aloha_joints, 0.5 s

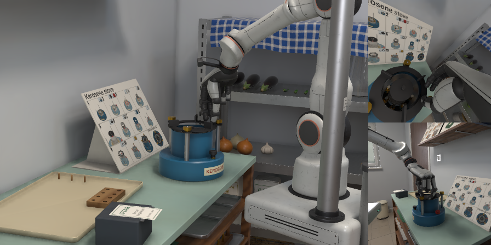R joints 8 -9 126 -33 35 29, 552 -92 189, -1 1 -100, 88 -47 -1, 27, tips 25 44 176, 34 92 178, 9 92 178, -14 58 93, -30 55 84. Torso joints 457. Base. Camera -789 1433 607, 68 -70 -21, -72 -70 2
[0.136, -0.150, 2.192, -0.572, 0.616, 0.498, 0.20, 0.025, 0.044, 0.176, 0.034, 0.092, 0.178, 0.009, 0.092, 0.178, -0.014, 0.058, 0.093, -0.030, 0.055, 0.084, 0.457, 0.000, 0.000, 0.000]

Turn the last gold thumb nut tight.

[0.156, -0.097, 2.137, -0.550, 0.605, 0.469, 0.18, 0.020, 0.046, 0.176, 0.034, 0.091, 0.178, 0.009, 0.092, 0.178, -0.014, 0.057, 0.093, -0.030, 0.056, 0.084, 0.457, 0.000, 0.000, 0.000]
